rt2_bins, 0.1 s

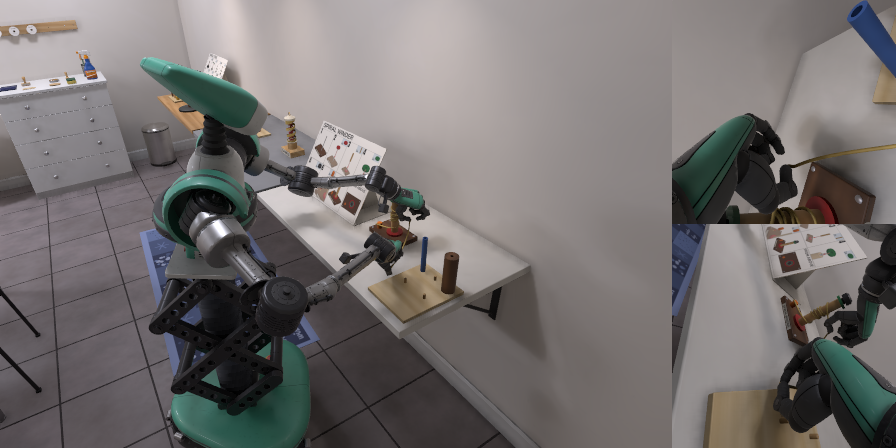R 514 -87 41, 30 12 -95, 10 98 15, 0, tips 18 40 107, 19 53 109, 7 45 63, -10 43 56, -22 42 51. L 629 106 89, 17 31 -94, -98 18 -12, 6, tips 17 -31 106, 18 -62 108, 7 -43 74, -10 -40 65, -21 -39 60. Base. Camera 299 -1115 840, 5 85 -52, 100 -8 -4

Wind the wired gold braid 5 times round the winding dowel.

0 128 128 128 128 128 128 252 128 122 130 127 133 129 128 129 129 128 125 131 128 127 131 121 126 138 125 128 125 212 127 132 128 127 124 128 128 128 128 128 128 128 128 128 128 128 128 128
